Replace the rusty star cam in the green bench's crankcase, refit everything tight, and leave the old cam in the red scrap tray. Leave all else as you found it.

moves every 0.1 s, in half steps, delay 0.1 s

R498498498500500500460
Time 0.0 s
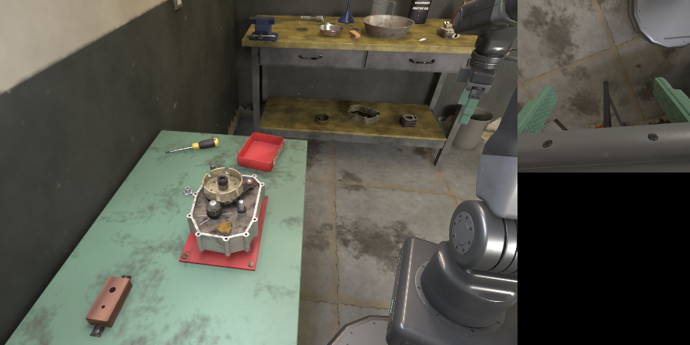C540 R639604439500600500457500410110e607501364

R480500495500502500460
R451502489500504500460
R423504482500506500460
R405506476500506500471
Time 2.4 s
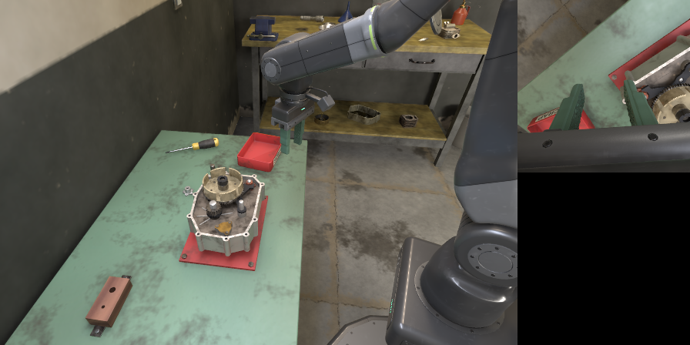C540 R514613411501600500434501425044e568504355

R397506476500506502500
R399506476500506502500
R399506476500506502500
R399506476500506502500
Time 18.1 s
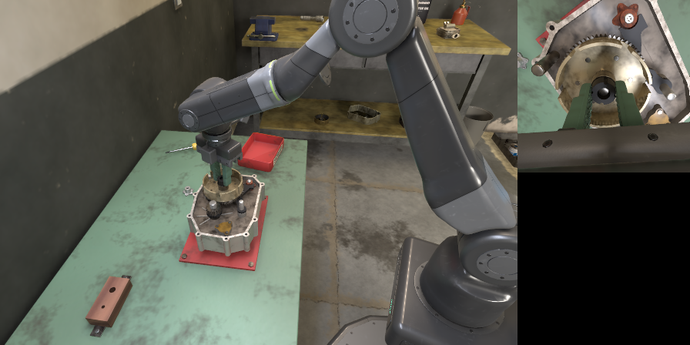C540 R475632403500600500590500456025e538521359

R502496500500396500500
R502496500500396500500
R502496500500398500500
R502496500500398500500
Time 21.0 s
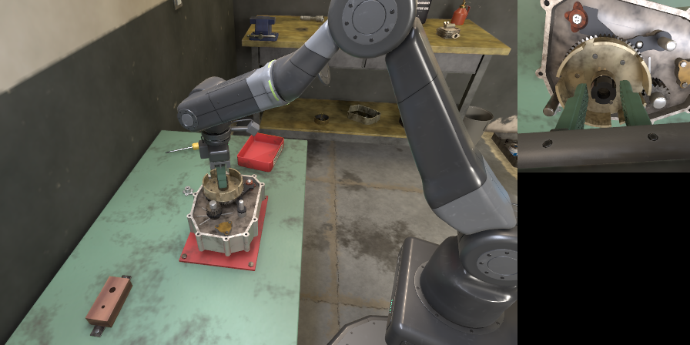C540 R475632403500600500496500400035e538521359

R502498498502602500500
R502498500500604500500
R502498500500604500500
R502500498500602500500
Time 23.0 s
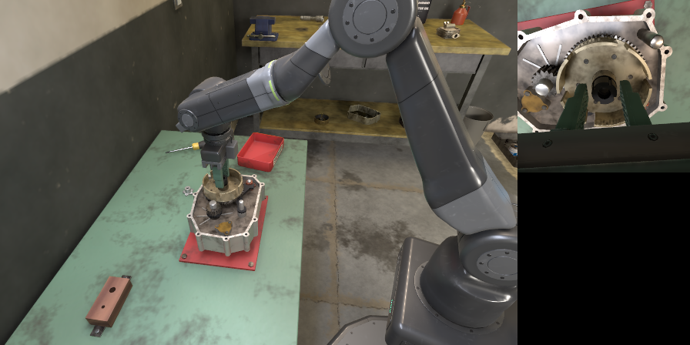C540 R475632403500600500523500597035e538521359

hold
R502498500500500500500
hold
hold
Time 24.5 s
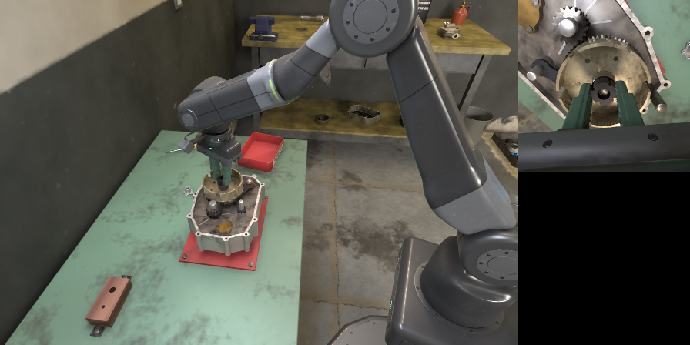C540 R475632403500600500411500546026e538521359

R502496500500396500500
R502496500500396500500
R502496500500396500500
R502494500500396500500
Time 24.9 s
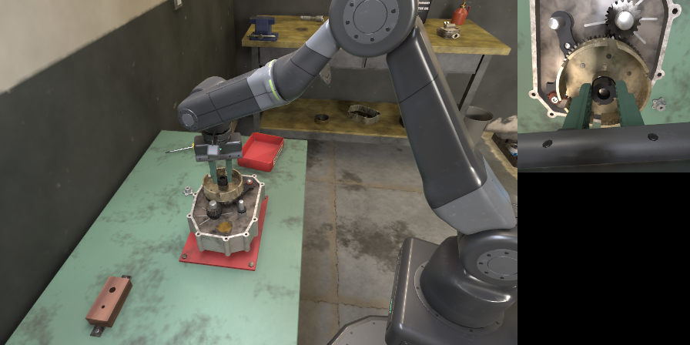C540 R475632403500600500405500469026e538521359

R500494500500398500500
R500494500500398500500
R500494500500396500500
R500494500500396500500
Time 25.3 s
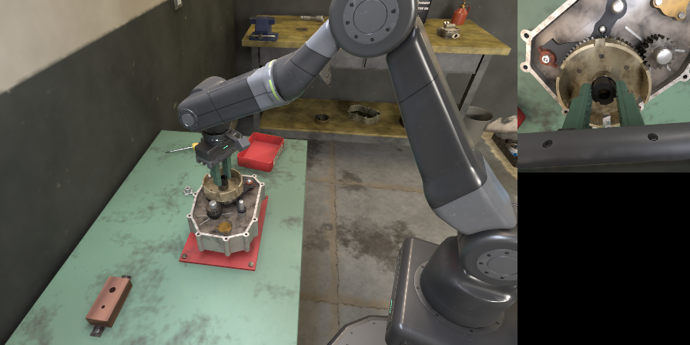C540 R475632403500600500455500411026e538521359

R500494498500396500500
R500492498500396500500
R500492498500398500500
R500492498500398500500
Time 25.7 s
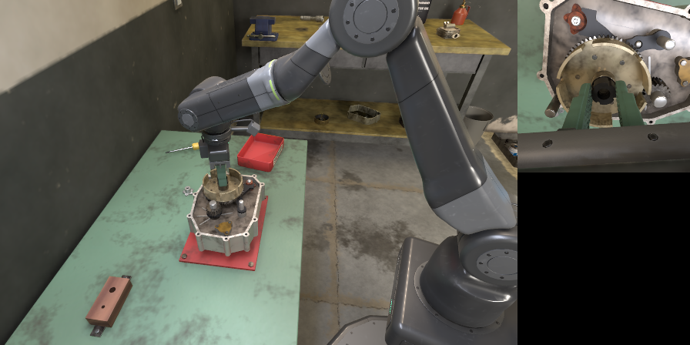C540 R475632403500600500532500405026e538521359

R500492498500396500500
R500492498500396500500
R500492498500396500500
R500490498500396500500
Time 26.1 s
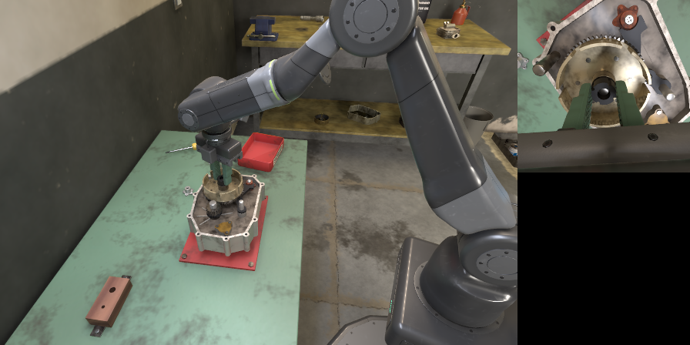C540 R475632403500600500590500457026e538521359

R500490498500398500500
R502490498500398500500
R502490498500396500500
R502490498500396500500
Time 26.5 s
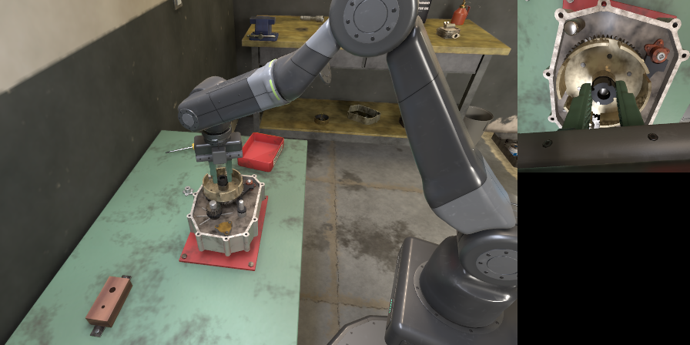C540 R475632403500600500590500543026e538521359

R502490498500396500500
R502488498500404500500
R502488498500442500500
R502488498500480500500
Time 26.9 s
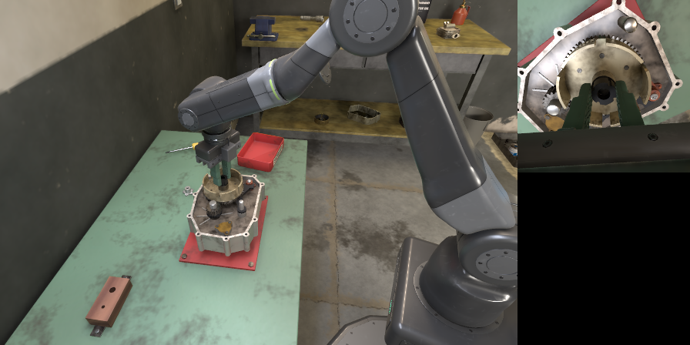C540 R475632403500600500555500584026e539521359

hold
hold
R502488498500500500510
R502488498500500500509
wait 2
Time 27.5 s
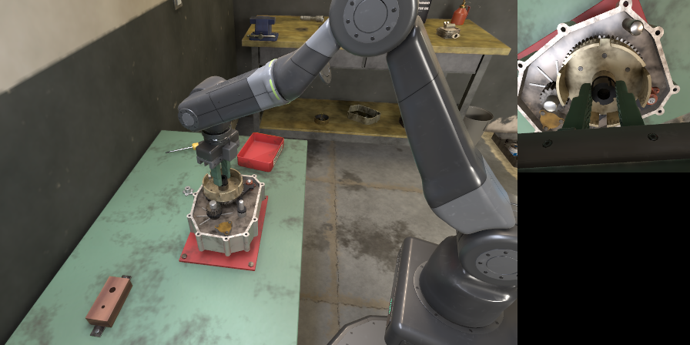C540 R475630403499600500553500585036e539520359

R502502498500508498500
R502506500500546498500
R502506500500586500500
R502504498500604500500
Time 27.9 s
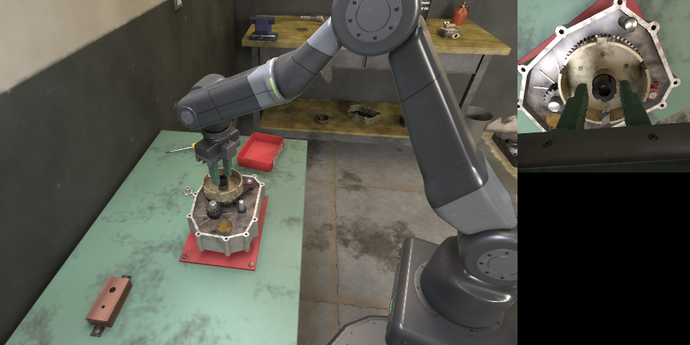C540 R475631403500600500572499569035e538521359

R502502498500608500500
R502502498500608500500
R502502500500606500500
R502500500500606500500
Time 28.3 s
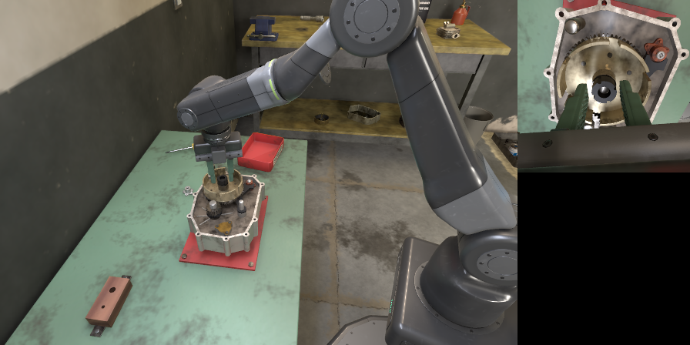C540 R475631403500600500599500484035e538521359

R502500498500608500500
R502498498500608500500
R502498500500606500500
R502498500502606500500
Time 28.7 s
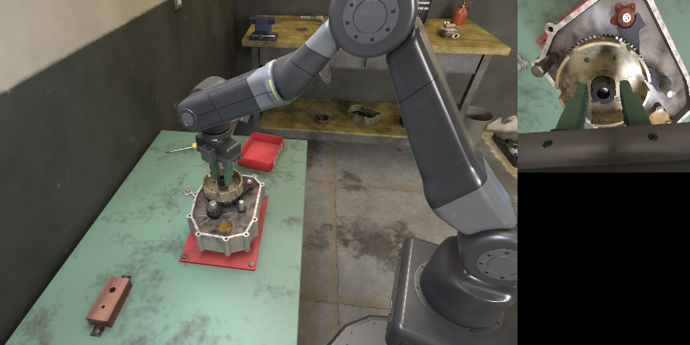C540 R475632403500600500564500423035e538521359

R502498498502608500500
R500498498500608500500
R500498500500608500500
R502500500500606500500
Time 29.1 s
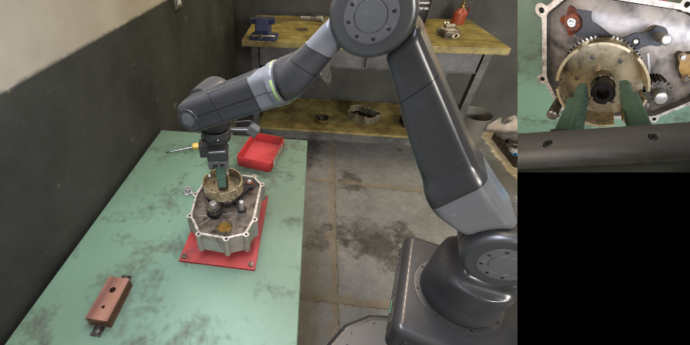C540 R475631403500600500486500401035e538521359

R502500498500606502500
R502498498500608502500
R502498500500608500500
R502498500500606500500
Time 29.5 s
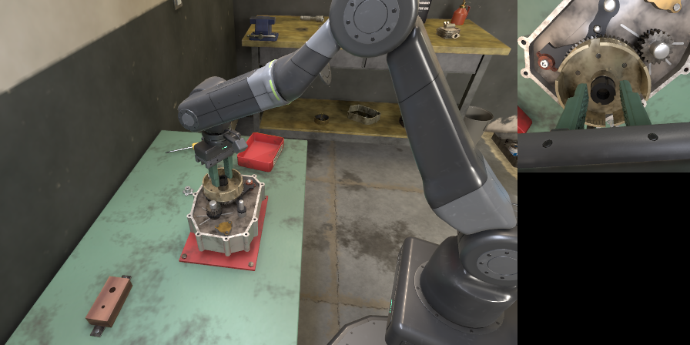C540 R475632403500600500413500451035e538521359

R502498500500606500500
R502498498500608500500
R502498498500608500500
R502498498500606500500
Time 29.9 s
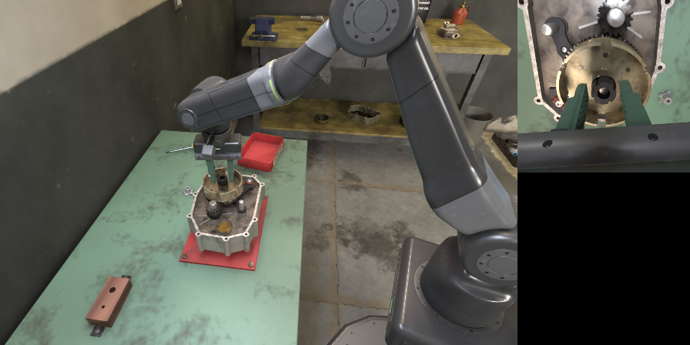C540 R475632403500600500402500521035e538521359

R502498500500606500500
R500498500500608500500
R500500500500600500500
R502500498502562500500
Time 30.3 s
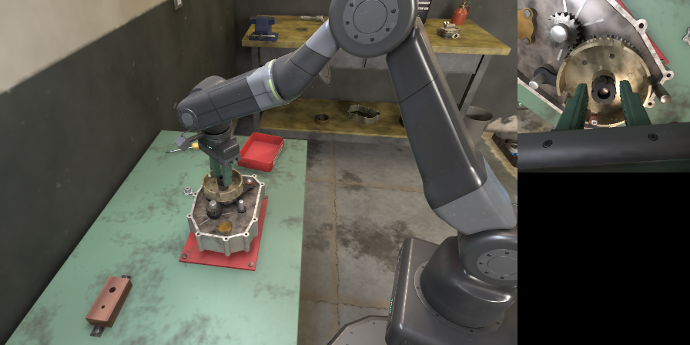C540 R475631403500600500449501586035e538521359

hold
R502498498500502502500
R502498500500500502465
R502498500500500500500
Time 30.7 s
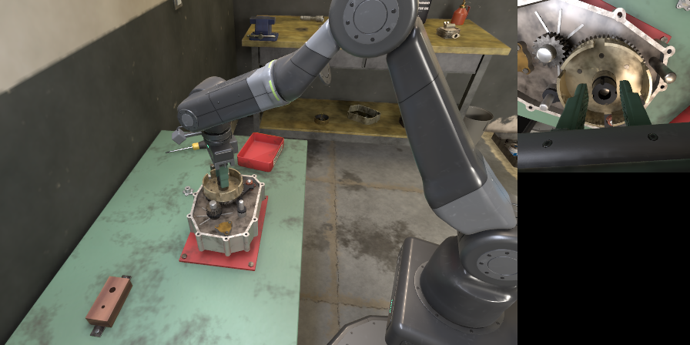C540 R475632403500600500465500594035e538521359

hold
hold
hold
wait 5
R500498496500454500500
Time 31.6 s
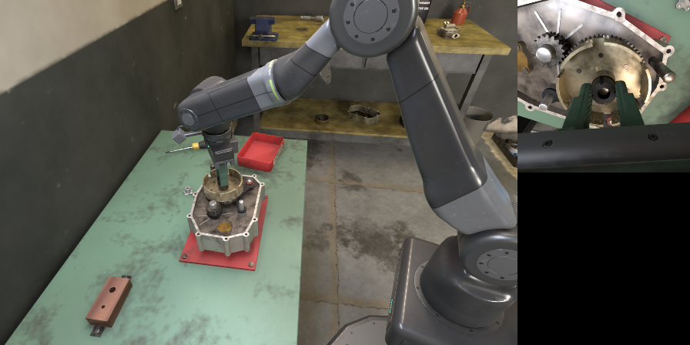C540 R475632403500600500465500594026e538521359

R500498496500408500500
R502498498500394500500
R502498498500392500500
R502496498500392500500
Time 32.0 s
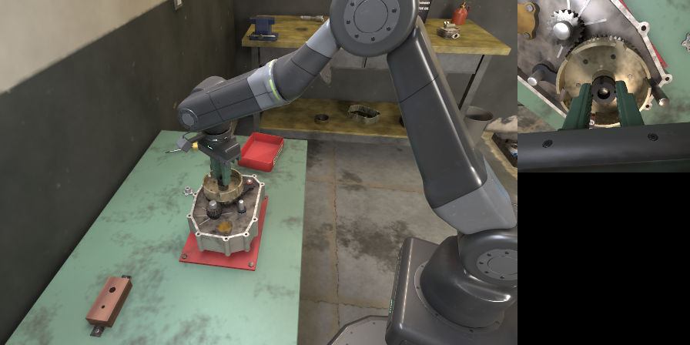C540 R475632403500600500410500544026e538521359

R502496496500392500500
R502496496500392500500
R502496496500392500500
R502496496500394500500
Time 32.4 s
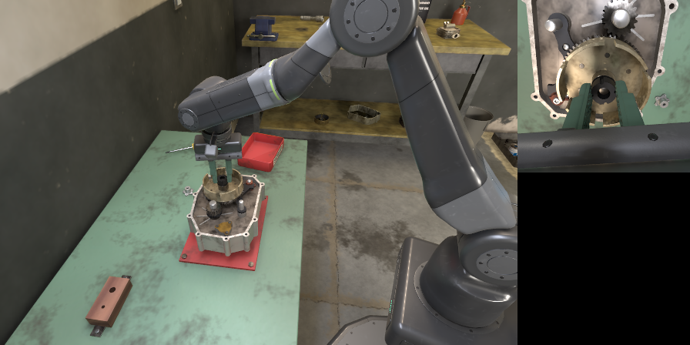C540 R475631403500600500404500473026e538521359

R500496498500394500500
R500496498500392500500
R502498498500392500500
R502498498500394500500
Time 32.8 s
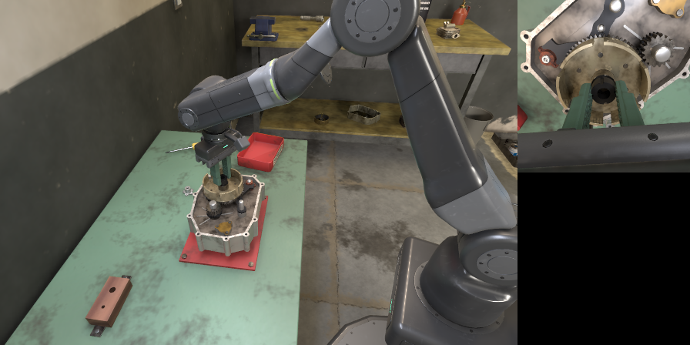C540 R475631403500600500463500407026e539521359

R502498498500394498500
R502496498500392498500
R500496498500392500500
R500496498500392500500
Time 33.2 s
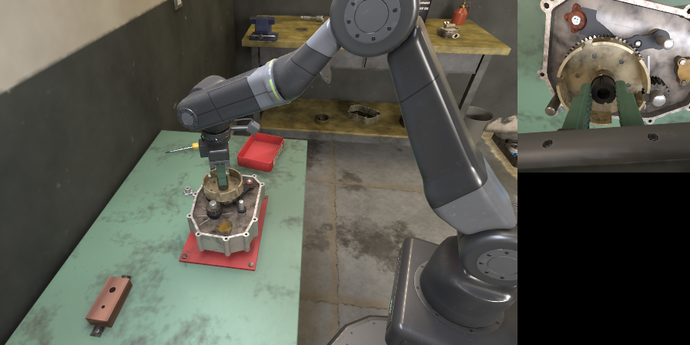C540 R475631403500600500534500406026e538521359

R502498498500394500500
R502498498498394500500
R502498498498392500500
R500498498500392502500
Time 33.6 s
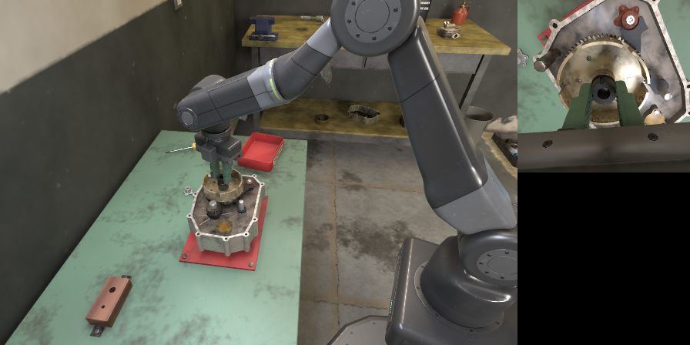C540 R475631403501600500596499471026e538521359

R502498498500394502500
R502496498500394500500
R500496498500392500500
R500498498500392500500
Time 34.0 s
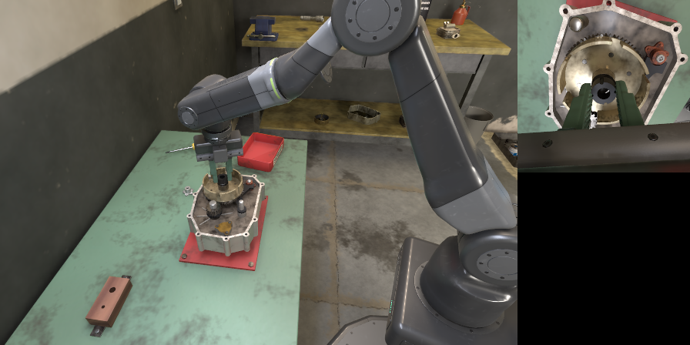C540 R475630403500600500591500541026e539520359

R502498500500400500500
R502498500500438500500
hold
hold
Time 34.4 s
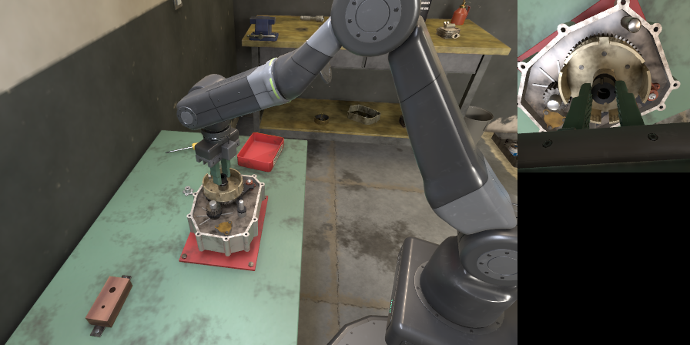C540 R475630403500600500553500585026e539521359

hold
R502492498
R502486498
R502478500500502500500
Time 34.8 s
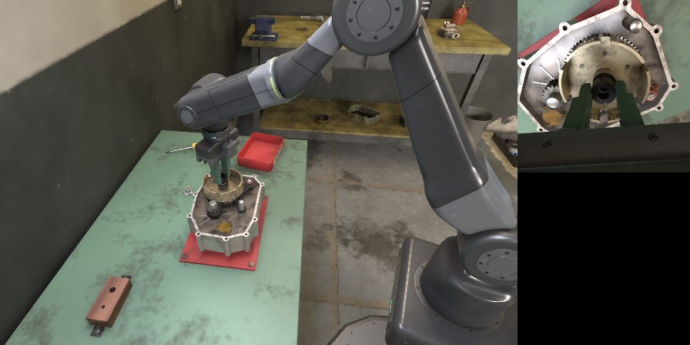C540 R475629403500600500554500584026e539520359

R502470504500508500500
R497468522500518500500
R493472544500528500500
R488490573500532500500
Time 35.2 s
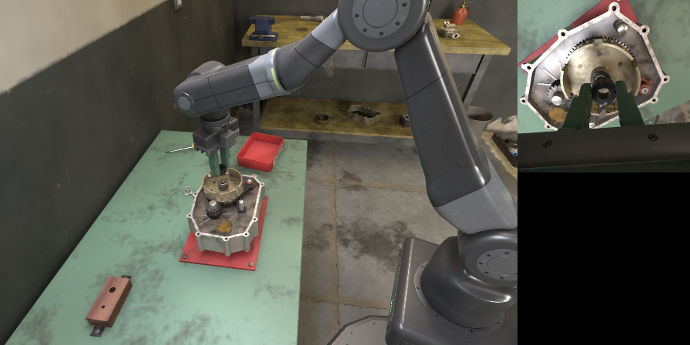C540 R474623408500600500564500577026e540520361

R485506593500532500500
R484514595500532500500
R487516587502532502500
R490528572502532502500
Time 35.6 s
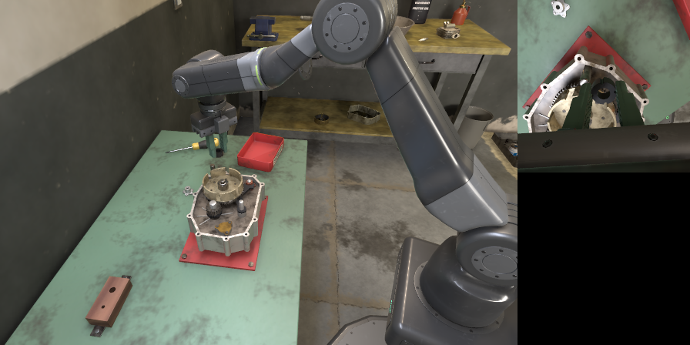C540 R470626430500600500583500556026e534529372

R490544562500532500500
R489564559500532500500
R488578561502532500500
R488584563502532500500
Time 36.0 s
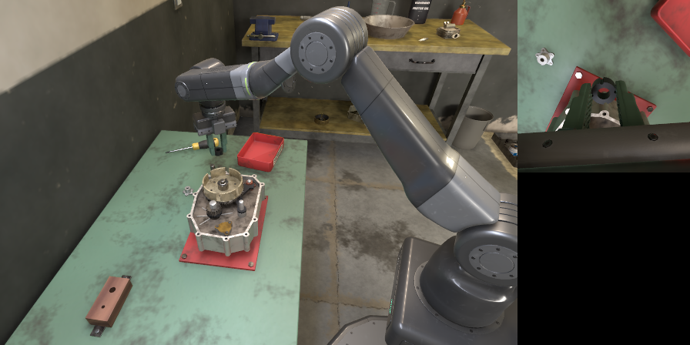C540 R468639443501600500593500536026e528543383

R491586560502532502500
R493588546502534502500
R496584528500532500500
R499562512500526500500
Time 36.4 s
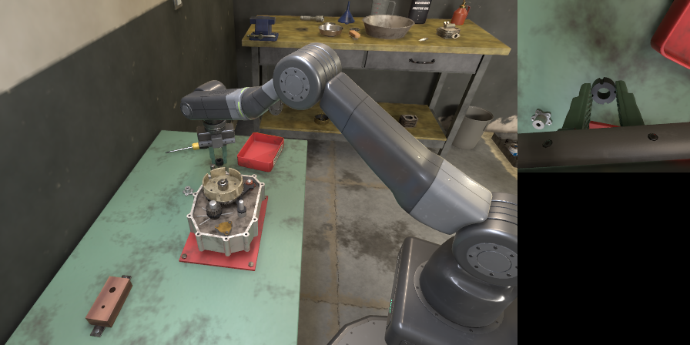C540 R466659453500600500599500512026e522560392

R500538502502518500500
R500522498502510500500
R500516498
R502508498
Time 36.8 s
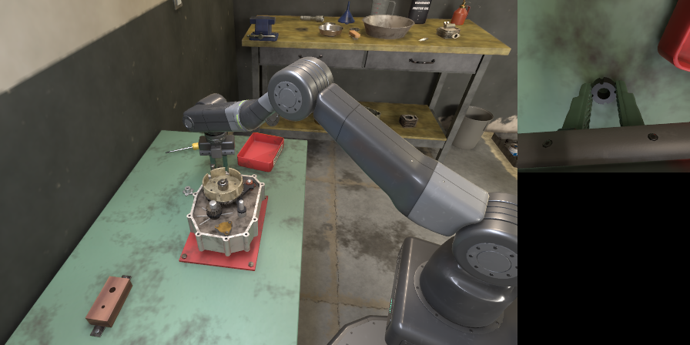C540 R466666454500600500600500503026e521564393

hold
hold
hold
R502502498500500500522
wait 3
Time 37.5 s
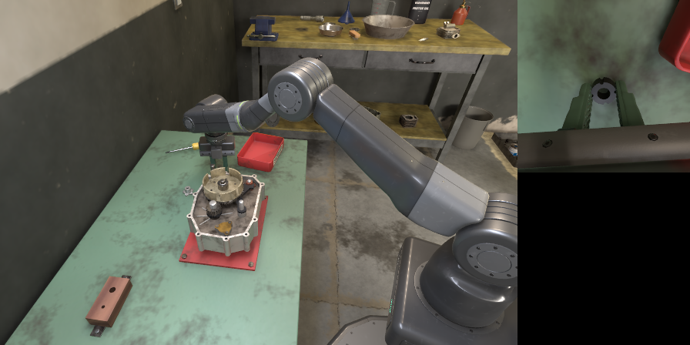C540 R466666454500600500600500502043e521564393

hold
hold
hold
hold
R500466496500506500500
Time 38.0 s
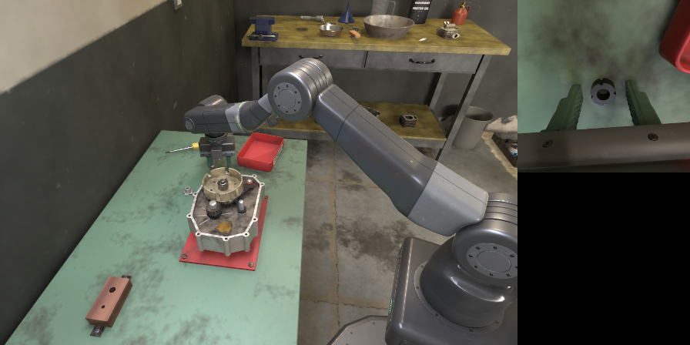C540 R466666454500600500600500502048e521564393

R502432492500514500500
R505410476500522500500
R508404458500530500500
R509402446500532500500
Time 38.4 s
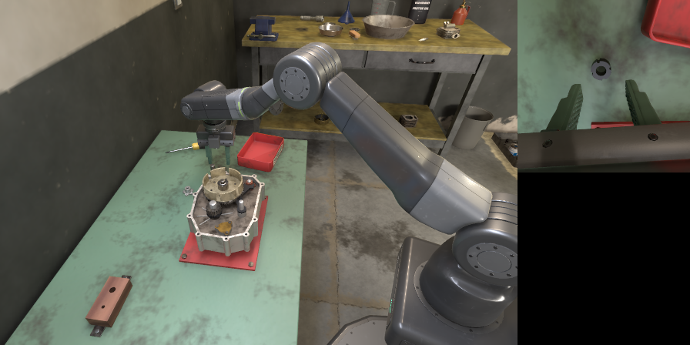C540 R467649449500600500599500486048e525551388

R511406441500534500500
R512412437500534500500
R514422435500534500500
R514448431498532500500
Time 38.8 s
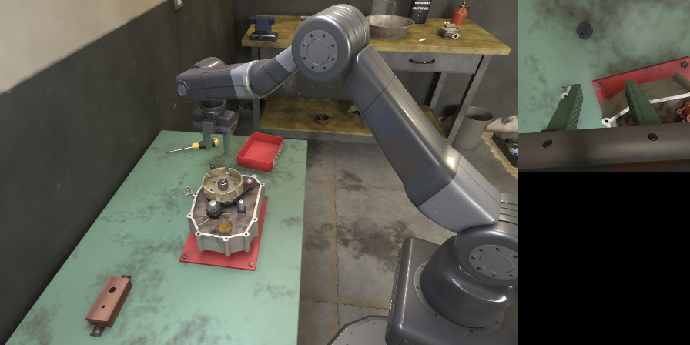C540 R470628434499600501591501458048e532534377

R514474427498532500500
R517490413500534498500
R520496399500534498500
R520500399500534500500
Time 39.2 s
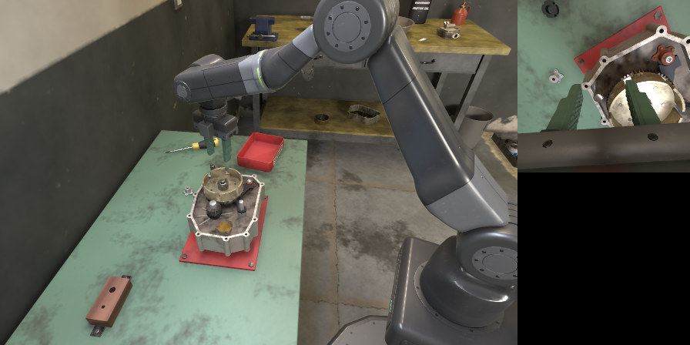C540 R473626416500600500579500439048e537524365

R517504411500532500500
R511518443498530500500
R505534474498526500500
R502544494500514500500
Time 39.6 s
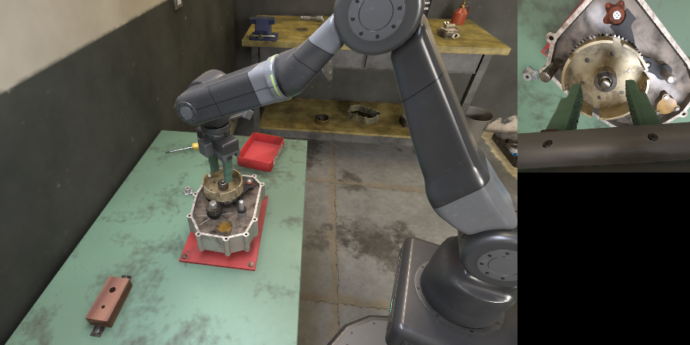C540 R475632403500600500562500421048e538521359

R502542498500504500500
R502524498
hold
hold
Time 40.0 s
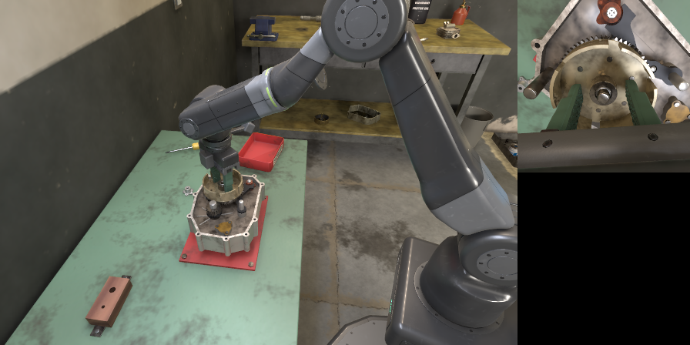C540 R475636403500600500561500421048e536523360

R502498500500500500460
R502500500500500500460
R502500500500500500460
R502498498
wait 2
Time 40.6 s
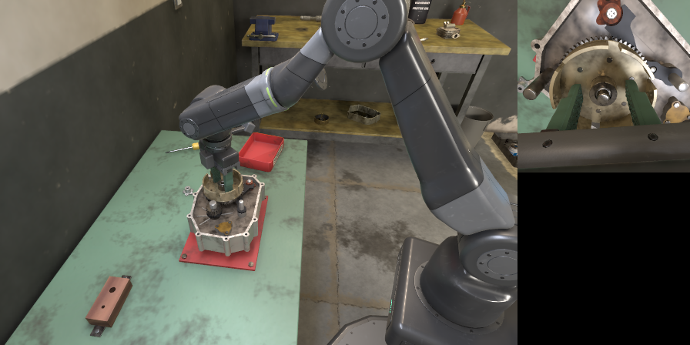C540 R475636403500600500561500421048e536523360

hold
R502500498500500500472
hold
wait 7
R502470498500504500500
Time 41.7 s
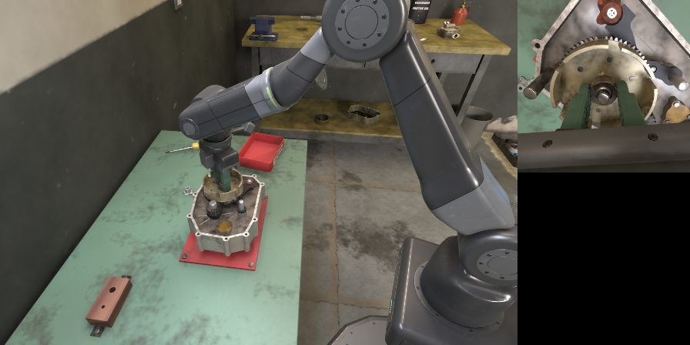C540 R475636403500600500561500421028e536523360

R502440498500512500500
R504418492500520502500
R507420480500526502500
R513448455500530500500
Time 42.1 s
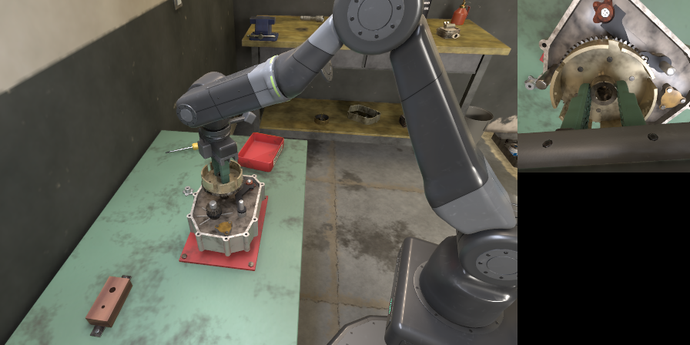C540 R476623401500600500549500413028e543517357

R518482429500530500500
R521500411500530500500
R526506403500530500500
R528510401500530500500
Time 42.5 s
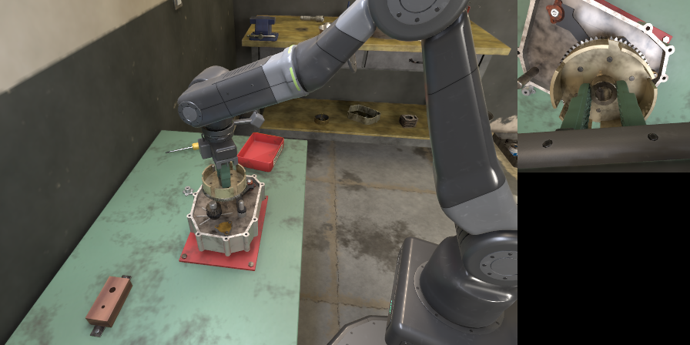C540 R479622385500600500530500405028e548512347

R528512403500530500500
R526518405500530500500
R526526405500530500500
R525534407498530500500
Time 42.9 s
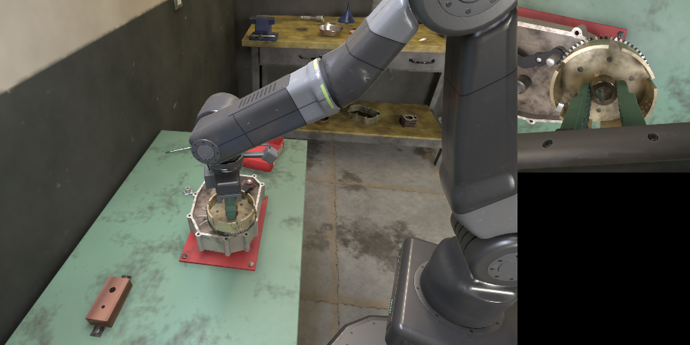C540 R485627364500600501507501400028e552509338

R525538411498530500500
R523548419500530500500
R522558425500530500500
R520568433500530500500
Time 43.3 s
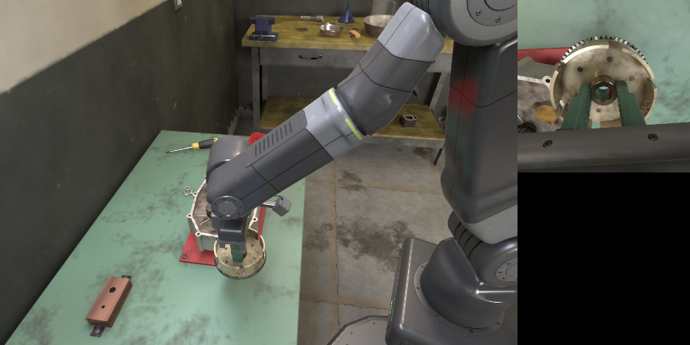C540 R490638345500600500483500401028e548510330

R517574443500530500500
R512576463498530500500
R507570482498528500500
R504548496500522500500
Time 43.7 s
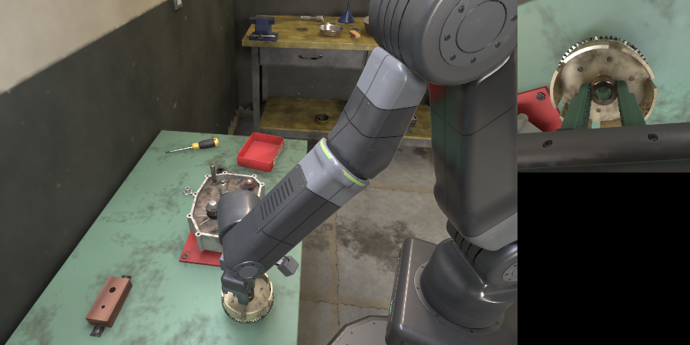C540 R492656334500600500461500408028e537518324

R504524500500514500500
R502512500
R502510502500502500500
R502504502
